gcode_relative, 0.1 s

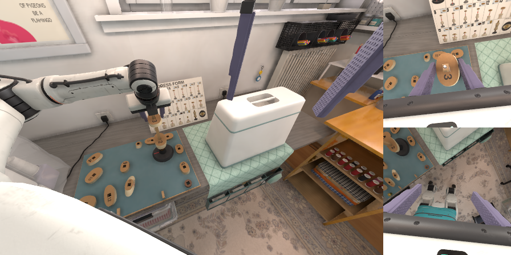R 370 -36 516, 0 0 -100, 0 -100 0, 128. L 488 329 280, 38 34 -86, 66 -75 0, 57. Base. Camera 147 29 633, 67 25 -70, 35 -94 0

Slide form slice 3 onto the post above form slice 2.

T2 G91 G1 X0.2 Y-0.1 Z-17.7 A0.0 B0.0 C0.0 S52.2
